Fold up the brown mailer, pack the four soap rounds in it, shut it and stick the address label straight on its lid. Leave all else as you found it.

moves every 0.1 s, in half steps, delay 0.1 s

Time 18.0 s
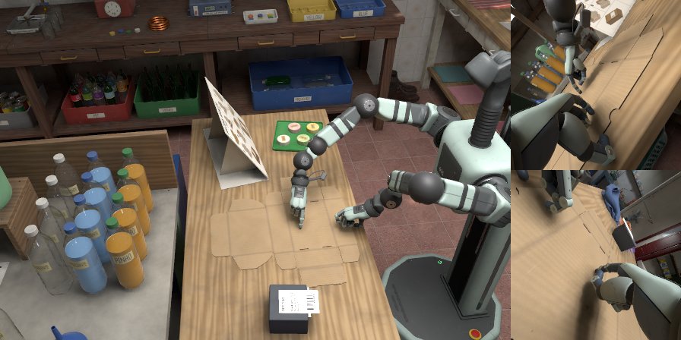C541 R522811539485599498489496401000t528565579i524592602m505534554r492531549e587736598 L565812525483599502598517489025t513487590i513434591m505463563r491466555e604722476

hold
hold
hold
R502502500
R502508500
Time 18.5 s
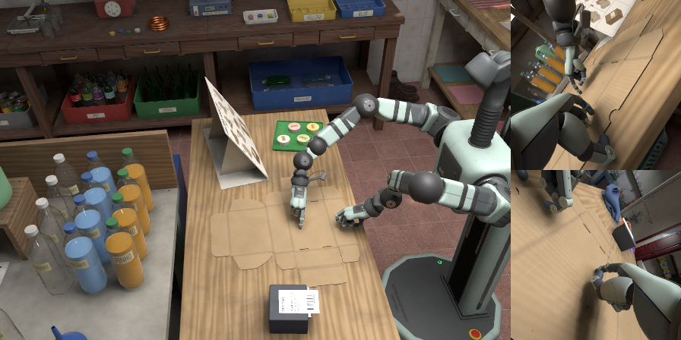C541 R523811539485599498489497401000t528565579i524592602m505534554r492531549e587736598 L565812525483599502598517489025t513487590i513434591m505463563r491466555e604722477

R502512500
R504514500
R504520500
R502524498
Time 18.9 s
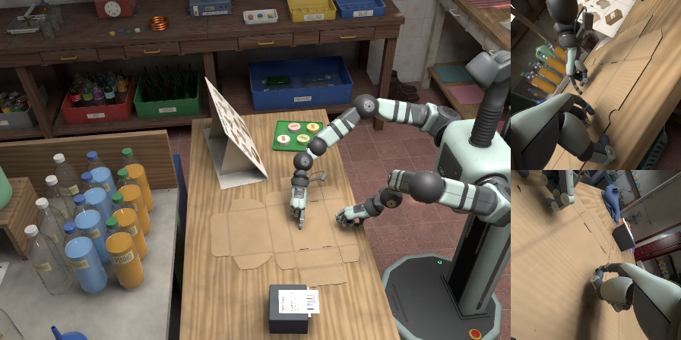C541 R523812539485599497489495401000t528565579i524593602m505534554r492531549e586737599 L566812526483598502598517489025t513487590i513434591m505463563r491466555e604722477

R502526498
R502528498
Ri501495502
R504526496
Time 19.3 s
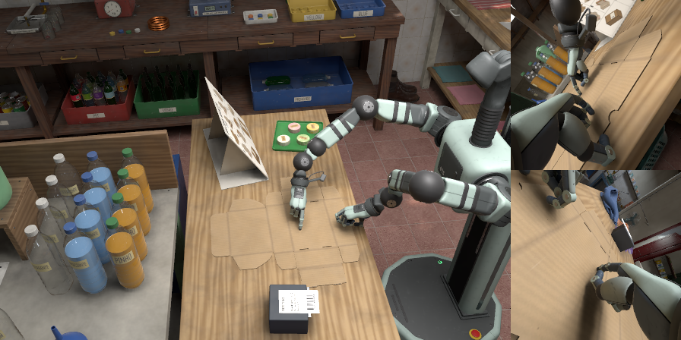C541 R522813539484599494489493401000t528565579i524597600m505534554r492531549e586739599 L566812526483598502598517489025t513487590i513434591m505463563r491466555e604722477

hold
Ri500493503
Ri500492503
hold
R504530496i500491503 L500502496
Ri500491503 L500504498
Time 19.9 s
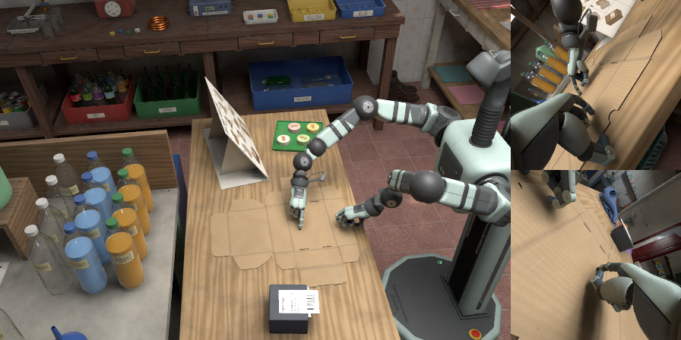C541 R522813539484599493490492401000t528565579i525596600m505534554r492531549e586740600 L566812526483598502598517489025t513487590i513434591m505463563r491466555e604722477

R506532497
L498504498
R506532497 L498504496
R504534496i500490504 L498506496
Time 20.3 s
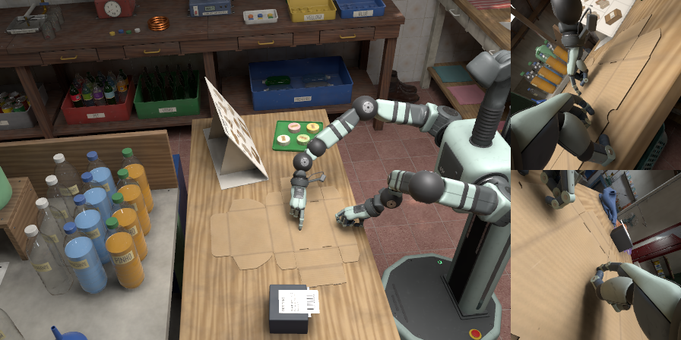C541 R522814539484598493490491401000t528565579i524596600m505534554r492531549e586740600 L566813526483598501598517489025t513487590i513434591m505463563r491466555e604722477

Ri500489504
hold
Ri500488505 L498506496t500501500
Ri499487505
R506534497
Ri499485505 Lt501501501
Ri499484505
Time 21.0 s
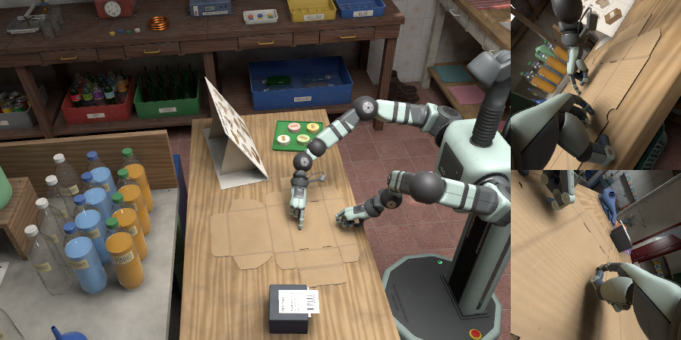C541 R522814539484598492490490401000t528565579i524596600m505534554r492531549e586741600 L566813526483599502598517489025t513487590i513434591m505463563r491466555e603723477

R504534496514502497500i499483505 L494504497
Ri499483505 L484504497502500500500
Ri499483505 L480504496
R504536498i499483505 L484504495
Ri499482505 L488504495
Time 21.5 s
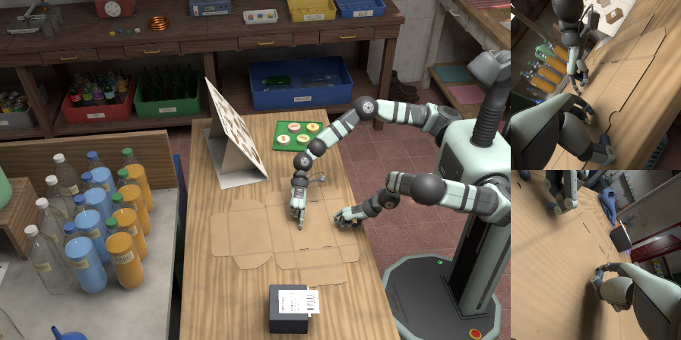C541 R522813539484598492490490401000t528565579i524595601m505534554r492531549e586741600 L564813526483599502598517489026t514487591i513434591m505463563r491466555e604723475

L488504495
Ri499481506 L488504495t499500500
L488506497
Ri500481505 L488506497t498498500
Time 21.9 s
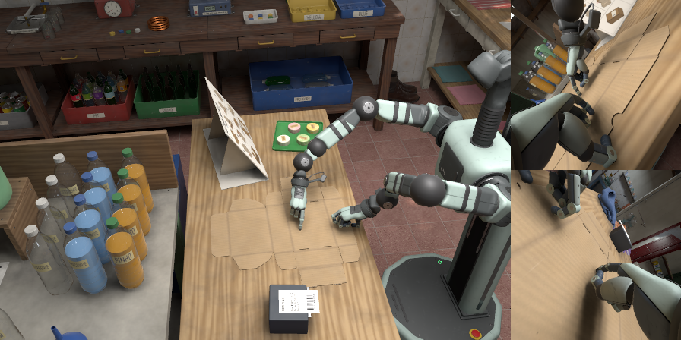C541 R522813538484598492489490401000t528565579i524594601m505534554r492531549e586741600 L563813525483599502598517489028t515489591i513434591m505463563r491466555e604724475

Ri500482505 L488506495
L486506495t498497499
Lt498496499
Lt498495499
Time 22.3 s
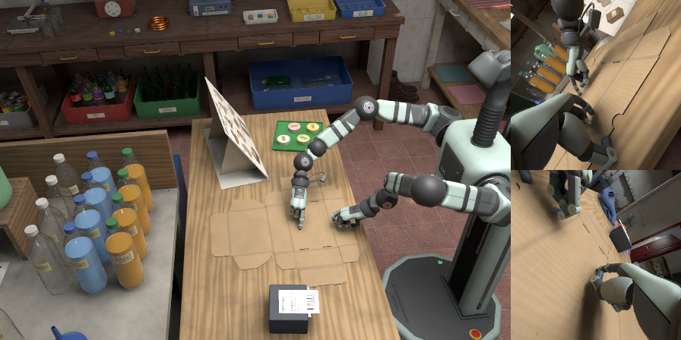C541 R522813538484598492489490401000t528565579i524594602m505534554r492531549e586741600 L562813525483599502598517489029t515490591i513434591m505463563r491466555e604724475

Ri501482504
Lt498494499
hold
Ri501481504 L486506497t498493498
Ri501480504
Lt498493498
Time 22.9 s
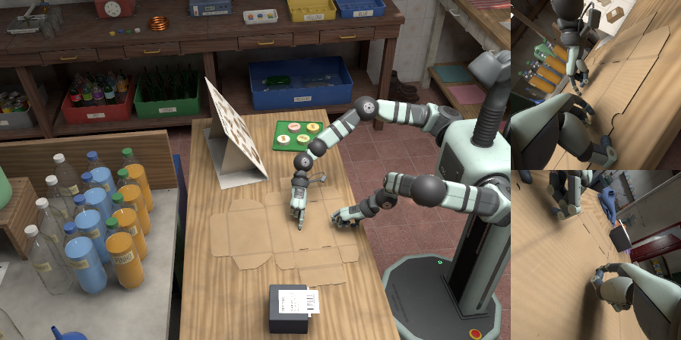C541 R522813538484598492489490401000t528565579i523594601m505534554r492531549e586741600 L562813525484599502598517489027t515489591i513434591m505463563r491466555e603724475

Ri502479505 L486504497
Lt497494498
R506540503i503479505 Lt498493498
hold
Ri503478505
L486502495
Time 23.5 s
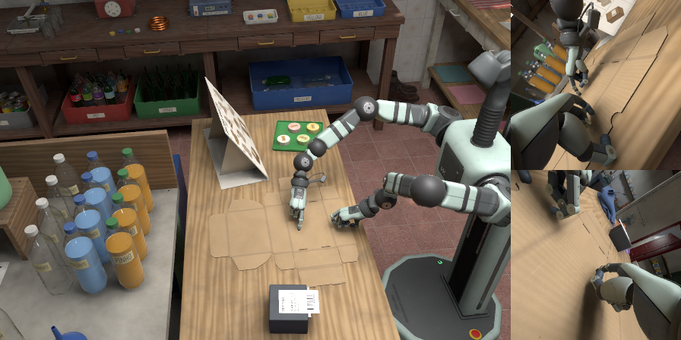C541 R522813538483598492488490401000t528565579i523594601m505534554r492531549e586741600 L562813525484599502598516489026t515487591i513434591m505463563r491466555e603724475

L486496495500498502500
Ri503477505 L486492497500498504500t498494498
L486486497
Ri504477505 L484480497t498493497
Ri504476504 L484476497
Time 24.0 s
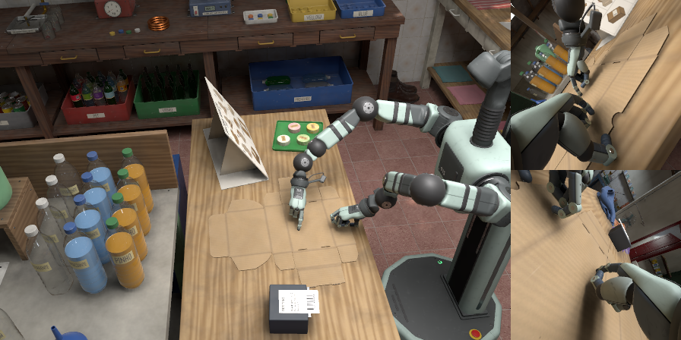C541 R522813538483598492488490401000t528565579i523594602m505534554r492531549e586741600 L561812525483599502598517490027t515488591i513434591m505463563r491466555e604723475

L482474496500498502500t498493496
L478474496
L476476496
Ri504476504 L476478496
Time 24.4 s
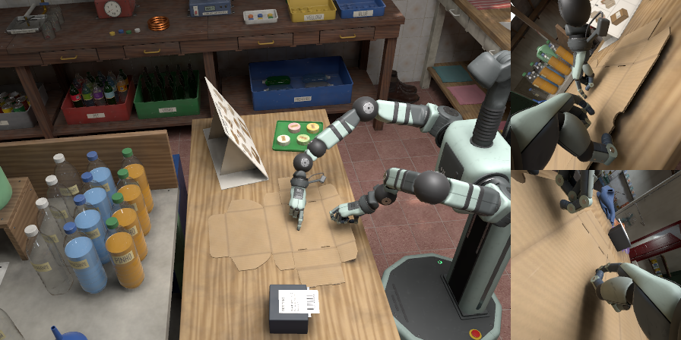C541 R521813538483598492488490401000t528565579i523593602m505534554r492531549e586741600 L560807525483599502598517490026t517487591i513434591m505463563r491466555e606720474

L476478494t496494496
Ri505476505 L474480494
L476488494
Lt497496497
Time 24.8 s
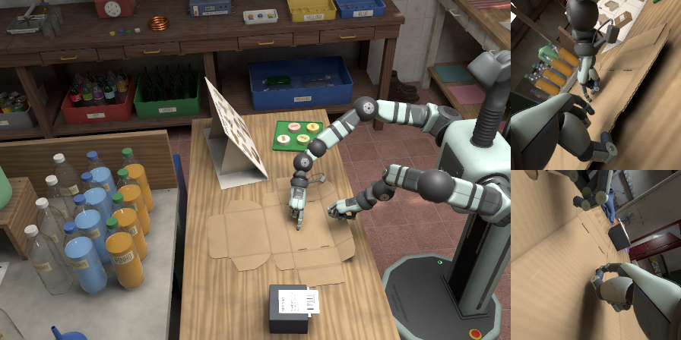C541 R521813538483598492487490401000t528565579i523593602m505534554r492531549e586741600 L558803525483598502598517490024t517486590i513434591m505463563r491466555e607718473

L486502495
Ri505475504 Lt497498498
hold
Ri506474504 Lt497499499
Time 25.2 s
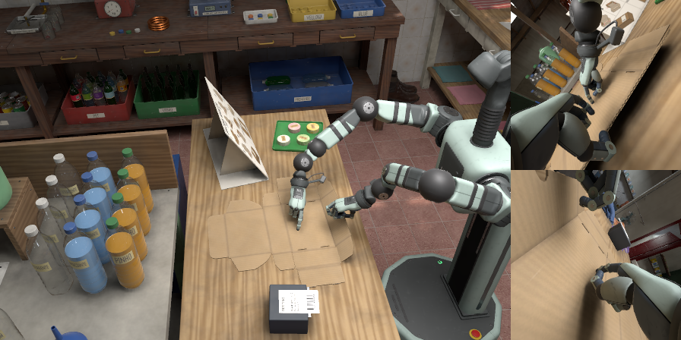C541 R521813538483598492487490401000t528565579i523593602m505534554r492531549e586741600 L557802525483598502598517490023t516484589i513434591m505463563r491466555e608717473

L502508496t497500499
L528512501
L544522504t499503501
R518542506 L534534503t500504502
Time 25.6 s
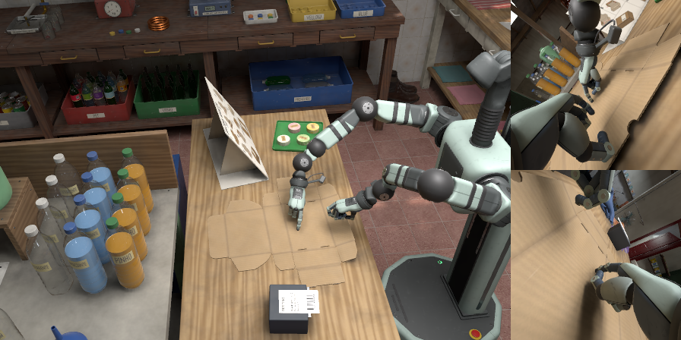C541 R520813538483598491487489401000t528565579i525592602m505534554r492531549e586740600 L559803525482598502598518491022t514483588i513434591m505463563r491466555e608717474

R518540506 L514544499
L494542499
L480528498
L472512495
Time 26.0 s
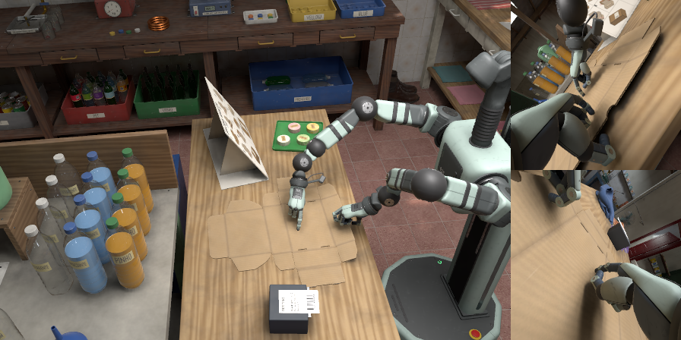C541 R521813538483598492487489401000t528565579i525592602m505534554r492531549e586740600 L563811525482598502598518490026t514487590i513434591m505463563r491466555e605721477

Ri503475504 L474494496
L480480498
L480468498
L478460498t499500500e512488483
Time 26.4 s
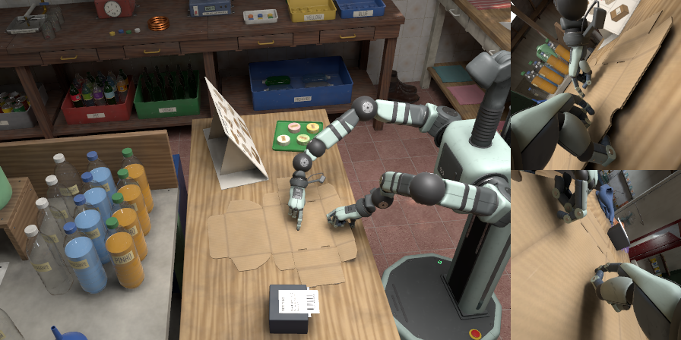C541 R521813538483598492487489401000t528565579i525592602m505534554r492531549e586740600 L558811525482598502598518490026t514487590i513434591m505463563r491466555e604722475

L471458491500502502500
Ri503476504 L462458480499504506500
L452462471501506510500t499498499
L445472463501508512500
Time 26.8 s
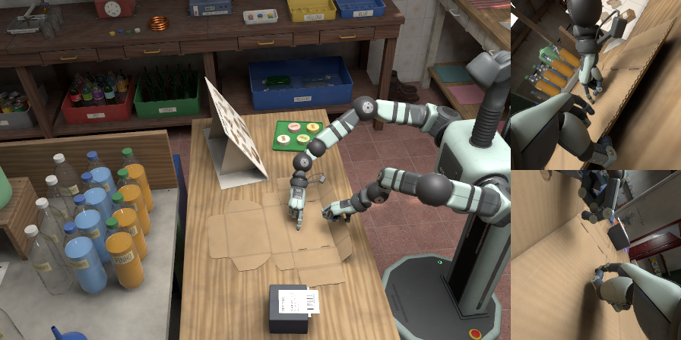C541 R521813538483598492487489401000t528565579i524592602m505534554r492531549e586740600 L552803523481598502597520489028t515489591i513434591m505463563r491466555e607719471

L441486460501508512500
L441500462503508510500t497497498
L447512469503506508500
L454520474501506508500t497497498
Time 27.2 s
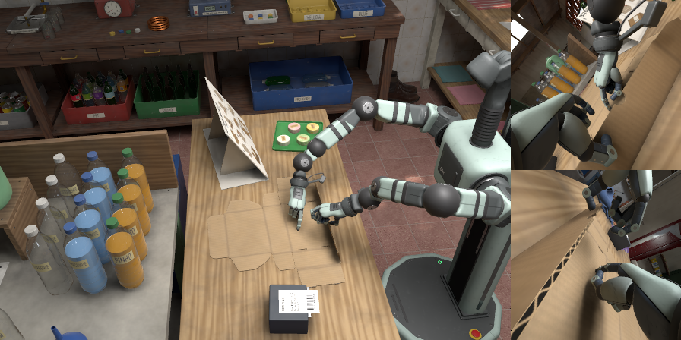C541 R521813538483598492487490401000t528565579i524592602m505534554r492531549e586740600 L541799516473596505595528483027t516488591i513434591m505463563r491466555e609722462

L468520481
L483512488
Lt498499500
hold
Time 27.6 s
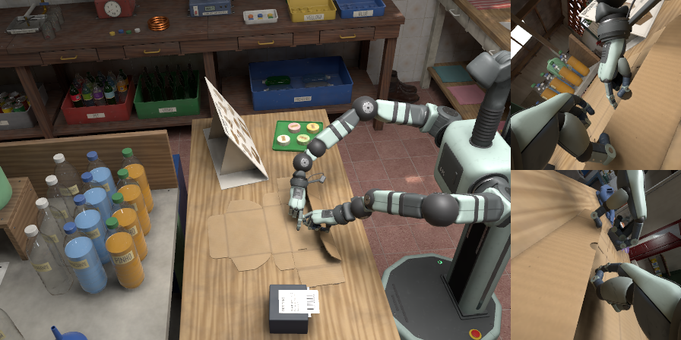C541 R521813538483598492487490401000t528565579i524592602m505534554r492531549e586740600 L535801513470595506593531481025t515486590i513434591m505463563r491466555e608726459

hold
L516496499
L538488502t497499500e514490483
L556488505500502500500e518486482
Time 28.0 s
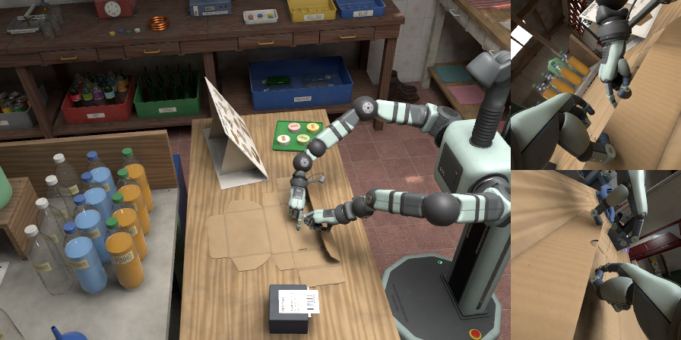C541 R521813538483598492487490401000t528565579i524592602m505534554r492531549e586740600 L537800513470595506593531481024t513485590i513434591m505463563r491466555e609725459

L560492506t498501500
Ri504475504 L560500506
L558504503500502500500
L554490485500510498500t501501501
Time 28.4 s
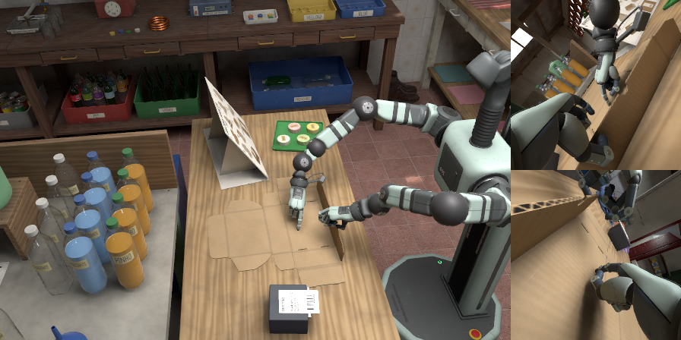C541 R521813538483598492487489401000t528565579i524592602m505534554r492531549e586740600 L549799514469595506593531480025t511486590i513434591m505463563r491466555e613721456

L548474464498518496500t502501501
L535474445497522494500
L524484432495524489500
L517490427495526487500e572534420
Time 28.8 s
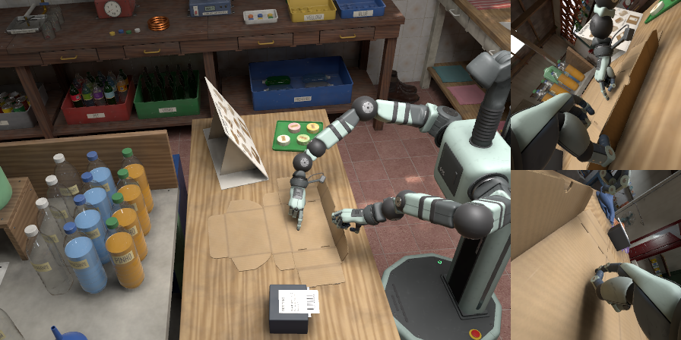C541 R521813538483598492487490401000t528565579i524592602m505534554r492531549e586740600 L559795506473596509590528468026t513487591i513434591m505463563r491466555e623720444

L512492431497524488500
L508496457499516492500
L503498486498506498500
Ri504476504
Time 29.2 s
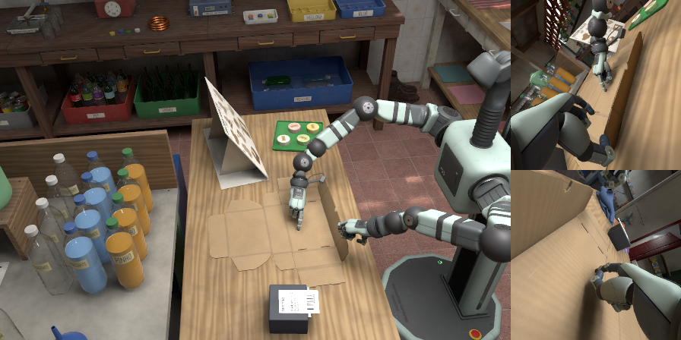C541 R521813538483598492487490401000t528565579i524592602m505534554r492531549e586740600 L562794495481598511586522454026t513487591i513434591m505463563r491466555e636726431

hold
hold
hold
Ri503476505 L496502500
hold
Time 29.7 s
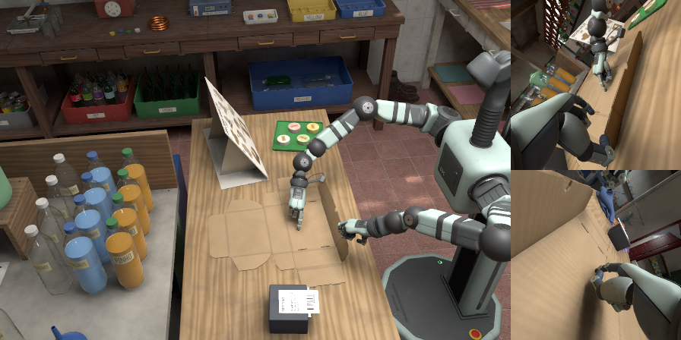C541 R521813538483598492487489401000t528565579i525592602m505534554r492531549e586740600 L562794495481598510586521454026t513487591i513434591m505463563r491466555e636726431

hold
Ri503477504 L498502500
Ri503478504
hold
L496514502
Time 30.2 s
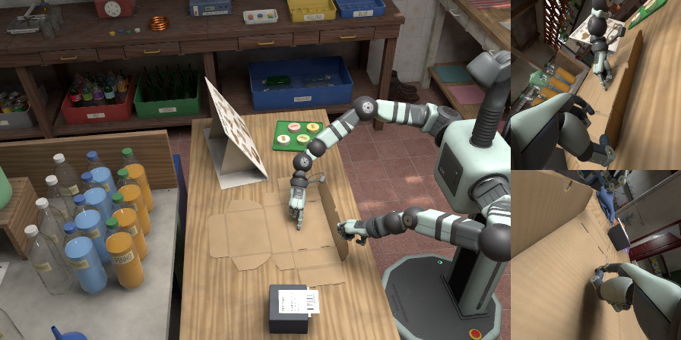C541 R521813538483598492487489401000t528565579i525592602m505534554r492531549e586740600 L561794495481598510586521454026t513487591i513434591m505463563r491466555e636726431

L490536501500504500500
L486552501500506498500
Ri503478504 L484558501
L470540497500510500500
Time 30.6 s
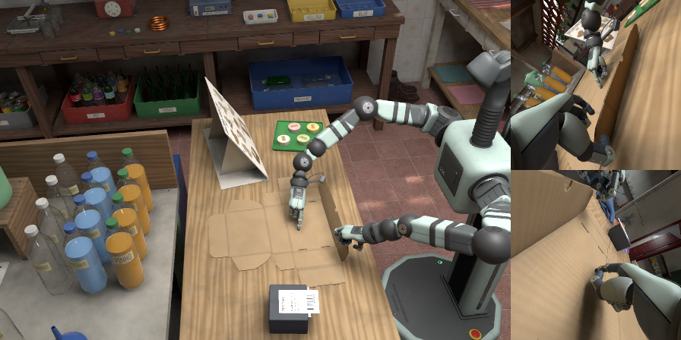C541 R521813538483598492488490401000t528565579i525592602m505534554r492531549e586740600 L559802495482598510585521452026t513487591i513434591m505463563r491466555e633729432

L447510491500520500500
L434488498500528500500
L432478518500534500500
Ri502478503 L440476541500536500500
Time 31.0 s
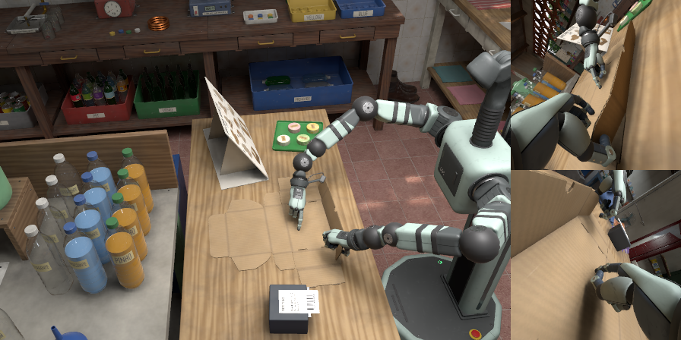C541 R521813538483598492488490401000t528565579i525592602m505534554r492531549e586740600 L548804494484598513577520439026t513487591i513434591m505463563r491466555e626731435

L450480562500538500500
L471488574500536500500
L490496581500534500500t500499499
Ri502477504 L513506580500530500500
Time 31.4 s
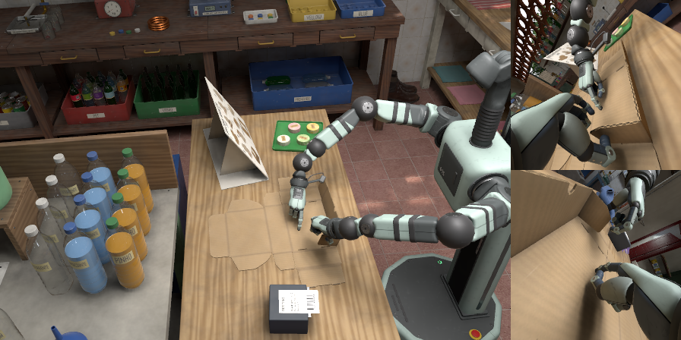C541 R521813538484598492488489401000t528565579i525592601m505534554r492531549e586740600 L540800507488598517557520421027t513488591i513434591m505463563r491466555e615731446

L533514573500526500500t500499499e478512522
Ri501477504 L535516554502518500500t501499500e487512511
L518510522502508500500
Ri501476504 L495500491500502500500
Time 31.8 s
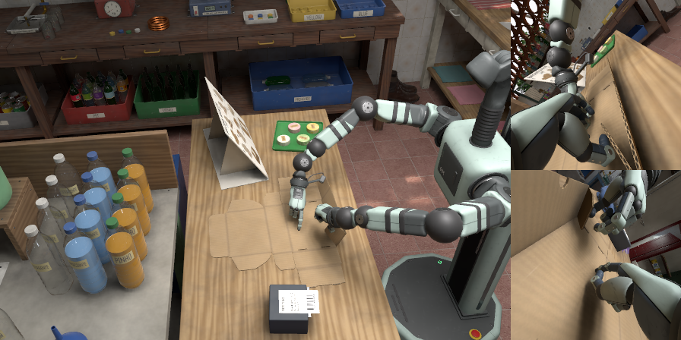C541 R521813538484598492488489401000t528565579i525592601m505534554r492531549e586740600 L545802521491598519543521412026t513487590i513434591m505463563r491466555e610732451

L473490463
L469486443
Ri501476505 L480490430
L497496427t499501500
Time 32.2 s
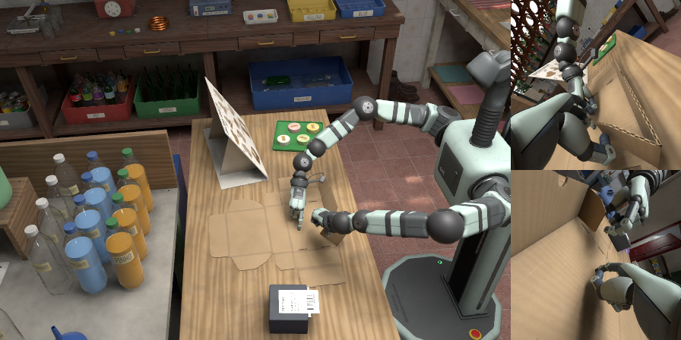C541 R521813538484598491488489401000t528565579i525592601m505534554r492531549e586740600 L541800512491598519543521412025t514486590i513434591m505463563r491466555e611732451

L512504435
Ri501477505 L524486454
L532448477
L521432486498498502500
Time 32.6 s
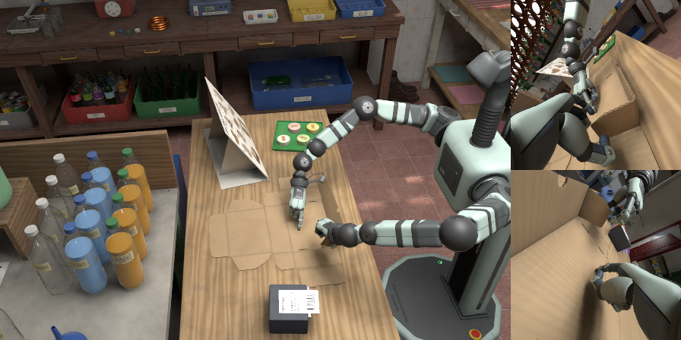C541 R521813538484598491488489401000t528565579i525592602m505534554r492531549e586740600 L544797500491598519543521412026t513487590i513434591m505463563r491466555e616731444

L492448477493498505500
L459474464491496507500
L430496453491494511500
L418514452491494513500
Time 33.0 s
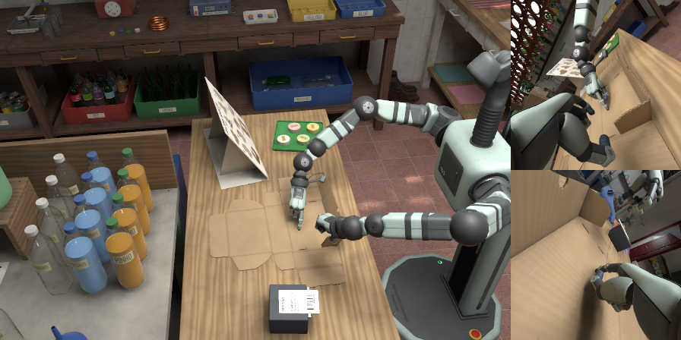C541 R522813538483598492488490401000t528565579i524592602m505534554r492531549e586740600 L541788494486598514544519412026t513487590i513434591m505463563r491466555e621725443

Ri502477504 L416524454489494513500
L417534462491492513500
Ri501478504 L420544474493492513500
Ri501478504 L425558485493494513500
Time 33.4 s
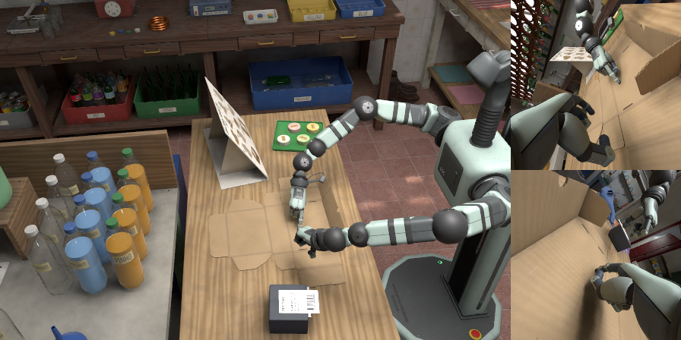C541 R521813538484598491488489401000t528565579i525592602m505534554r492531549e586740600 L522793484476597506547518414026t513487590i513434591m505463563r491466555e612731449

Ri501478504 L428566493493494511500
L442570497495494510500
L466568499497496506500
L486552497
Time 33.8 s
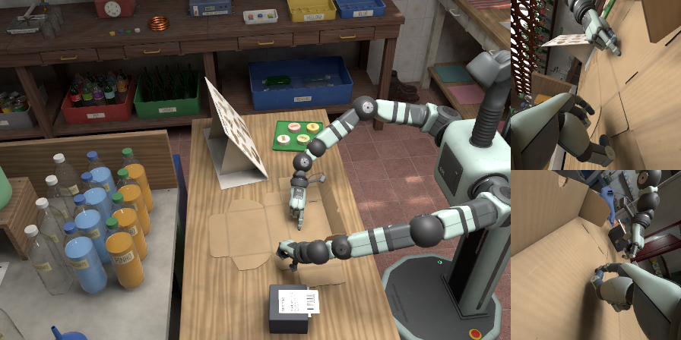C541 R521813538484598491488489401000t528565579i525592602m505534554r492531549e586740600 L509807483469595501549517415026t513487590i513434591m505463563r491466555e602744458

L496524498
hold
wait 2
Ri501478503 L500502500
L500504500
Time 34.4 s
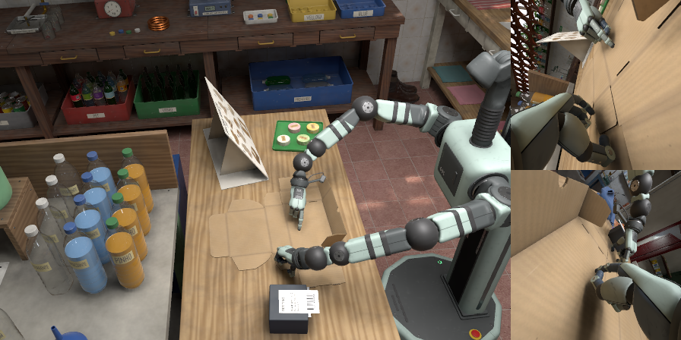C541 R522813538484598491488489401000t528565579i525592602m505534554r492531549e586740600 L508812482468595501549517415026t513487590i513434591m505463563r491466555e601750460

L500506500
Ri500477504
Ri501478504 L500504502
L500506502
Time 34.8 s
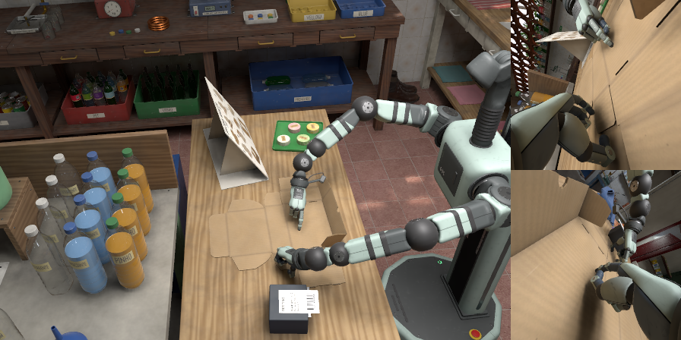C541 R522813538484598491488489401000t528565579i524592601m505534554r492531549e586740600 L508813482468595501550517415026t513487590i513434591m505463563r491466555e601750460

Ri501478505 L500506500
L500506500t501500500
Ri500478505
Ri500477505 L498506500500500500500t502500500
hold
